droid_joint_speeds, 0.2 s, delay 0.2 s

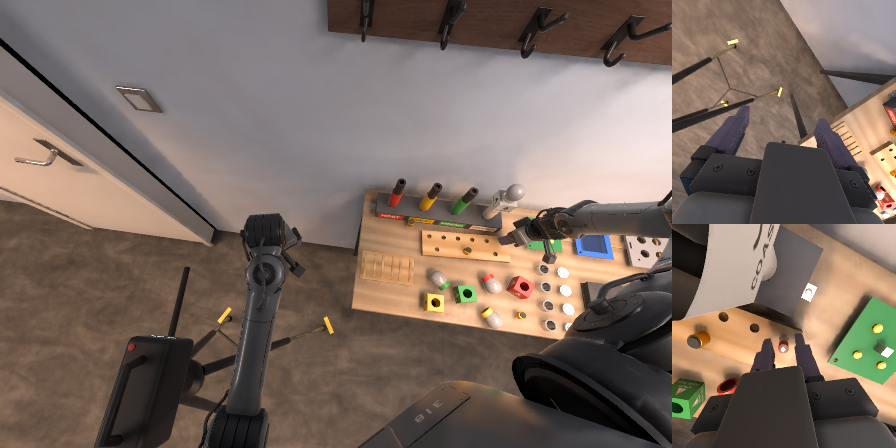R joints -2 78 -72 66 -7 11 90, 157 -681 57, 15 -1 -99, -10 -100 0, 31. L joints 15 -4 -39 90 12 -100 27, 462 -11 241, 12 0 -99, 0 -100 0, 94. Torso joints 709. Base. Camera 207 -30 966, 31 -19 -93, -53 -85 0

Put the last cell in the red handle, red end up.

[0.00, 0.00, 0.00, 0.00, 0.00, 0.00, 0.00, 0.89, 0.00, 0.00, 0.00, 0.00, 0.00, 0.00, 0.00, 0.00, 0.000, 0.000, 0.000, 0.00]
